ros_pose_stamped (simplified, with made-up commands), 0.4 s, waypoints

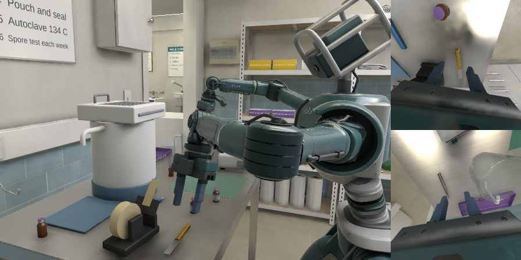R 590 -318 162, 21 0 -98, 3 100 1, 40. L 393 343 70, 10 27 -96, -95 31 -1, 53. Base. Camera 126 971 379, 36 -92 -17, -93 -36 1
right_pose: {position: {x: 0.5905, y: -0.3179, z: 0.1624}, orientation: {x: 0.013, y: 0.994, z: 0.003, w: 0.104}}
right_gripper: {position: 0.0397}
left_pose: {position: {x: 0.3930, y: 0.3430, z: 0.0696}, orientation: {x: -0.582, y: 0.800, z: 0.081, w: 0.119}}
left_gripper: {position: 0.0525}
base: {forward: 0.0000, left: 0.0000, turn_left: 0.000}

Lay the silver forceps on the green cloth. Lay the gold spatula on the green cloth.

right_pose: {position: {x: 0.6352, y: -0.3798, z: 0.0686}, orientation: {x: 0.017, y: 0.992, z: 0.000, w: 0.127}}
left_pose: {position: {x: 0.3928, y: 0.3430, z: 0.0698}, orientation: {x: -0.582, y: 0.800, z: 0.081, w: 0.119}}
base: {forward: -0.0002, left: -0.0001, turn_left: 0.000}
